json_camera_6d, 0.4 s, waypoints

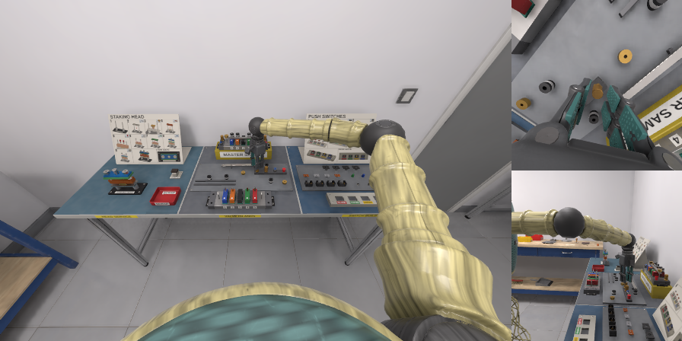R 9 -37 959, 0 74 68, -50 -58 64, 30. Head -10 42. Camera 685, 0 -74 -67
{"arm": {"position": [0.009, -0.037, 0.959], "rotation": [-0.864, 0.340, -0.372, -0.504, -0.584, 0.636], "gripper": 0.030}, "head": [-0.169, 0.733]}

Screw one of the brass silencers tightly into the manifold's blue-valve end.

{"arm": {"position": [0.007, -0.018, 0.978], "rotation": [-0.864, 0.340, -0.372, -0.504, -0.585, 0.636], "gripper": 0.030}, "head": [-0.169, 0.733]}
